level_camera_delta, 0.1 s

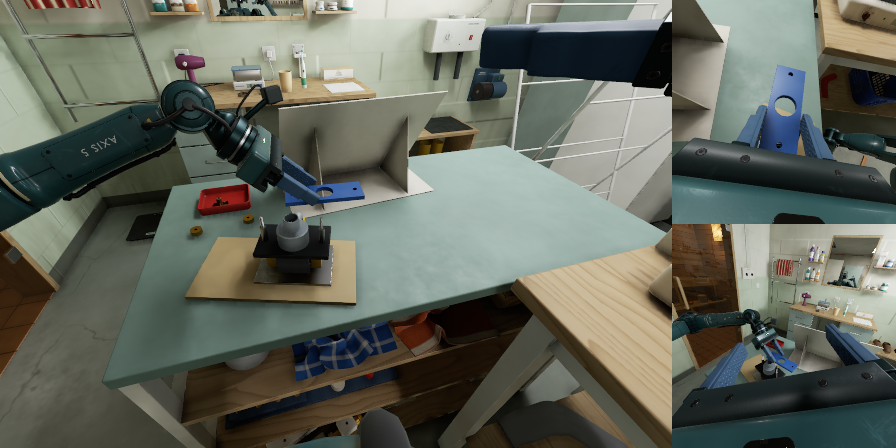R 138 1 229, -68 7 73, 67 -32 67, 110. L -46 253 415, 73 67 11, 16 0 -99, 47. Base. Camera 439, 0 62 78, 100 0 0

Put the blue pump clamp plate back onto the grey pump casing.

R500500500 L455509491499519500490 B500500500
